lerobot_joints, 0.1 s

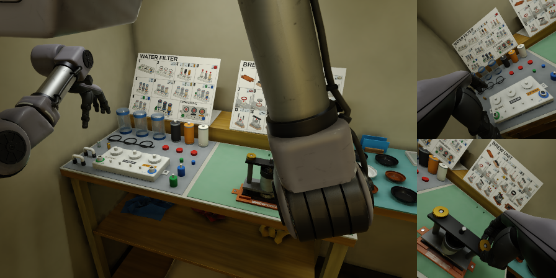R joints -13 21 103 12 -54 14, 416 -388 153, 0 0 -100, 99 -11 0, 17, tips 10 30 124, 22 63 125, 5 62 125, -12 42 56, -28 39 51. L joints -5 -12 117 -9 -74 -5, 436 224 236, 0 0 -100, -100 0 0, 96, tips 15 12 123, 26 -105 124, 5 -106 125, -16 -106 122, -40 -102 103. Torso joints 720. Base. Camera -264 -261 569, 87 15 -47, 18 -98 1
{"right_j1.pos": -12.9, "right_j2.pos": 20.8, "right_j3.pos": 103.4, "right_j4.pos": 12.2, "right_j5.pos": -53.6, "right_j6.pos": 13.8, "right_grip.pos": 18, "right_thumb_x.pos": 10.1, "right_thumb_y.pos": 30.5, "right_thumb_z.pos": 123.8, "right_index_x.pos": 21.9, "right_index_y.pos": 63.0, "right_index_z.pos": 124.7, "right_middle_x.pos": 5.0, "right_middle_y.pos": 62.3, "right_middle_z.pos": 125.0, "right_ring_x.pos": -11.7, "right_ring_y.pos": 42.5, "right_ring_z.pos": 55.8, "right_little_x.pos": -27.6, "right_little_y.pos": 39.5, "right_little_z.pos": 51.1, "left_j1.pos": -5.4, "left_j2.pos": -11.6, "left_j3.pos": 117.0, "left_j4.pos": -8.9, "left_j5.pos": -74.2, "left_j6.pos": -5.5, "left_grip.pos": 100, "left_thumb_x.pos": 15.0, "left_thumb_y.pos": 12.0, "left_thumb_z.pos": 123.1, "left_index_x.pos": 25.9, "left_index_y.pos": -105.4, "left_index_z.pos": 124.4, "left_middle_x.pos": 5.0, "left_middle_y.pos": -106.2, "left_middle_z.pos": 125.3, "left_ring_x.pos": -16.1, "left_ring_y.pos": -106.3, "left_ring_z.pos": 121.7, "left_little_x.pos": -39.7, "left_little_y.pos": -102.0, "left_little_z.pos": 103.2, "t1.pos": 720.1, "forward.pos": 0.0, "left.pos": 0.0, "turn_left.pos": 0.0}

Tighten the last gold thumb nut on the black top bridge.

{"right_j1.pos": -12.8, "right_j2.pos": 19.6, "right_j3.pos": 103.3, "right_j4.pos": 8.7, "right_j5.pos": -54.2, "right_j6.pos": 17.6, "right_grip.pos": 2, "right_thumb_x.pos": 22.2, "right_thumb_y.pos": 67.3, "right_thumb_z.pos": 106.8, "right_index_x.pos": 20.9, "right_index_y.pos": 45.3, "right_index_z.pos": 117.8, "right_middle_x.pos": 5.0, "right_middle_y.pos": 43.7, "right_middle_z.pos": 115.5, "right_ring_x.pos": -11.7, "right_ring_y.pos": 43.0, "right_ring_z.pos": 56.0, "right_little_x.pos": -27.5, "right_little_y.pos": 40.2, "right_little_z.pos": 50.5, "left_j1.pos": -5.4, "left_j2.pos": -11.6, "left_j3.pos": 117.0, "left_j4.pos": -8.9, "left_j5.pos": -74.2, "left_j6.pos": -5.5, "left_grip.pos": 100, "left_thumb_x.pos": 15.0, "left_thumb_y.pos": 12.0, "left_thumb_z.pos": 123.1, "left_index_x.pos": 25.9, "left_index_y.pos": -105.4, "left_index_z.pos": 124.4, "left_middle_x.pos": 5.0, "left_middle_y.pos": -106.2, "left_middle_z.pos": 125.3, "left_ring_x.pos": -16.1, "left_ring_y.pos": -106.3, "left_ring_z.pos": 121.7, "left_little_x.pos": -39.7, "left_little_y.pos": -102.0, "left_little_z.pos": 103.2, "t1.pos": 720.2, "forward.pos": -0.1, "left.pos": 0.3, "turn_left.pos": 0.0}
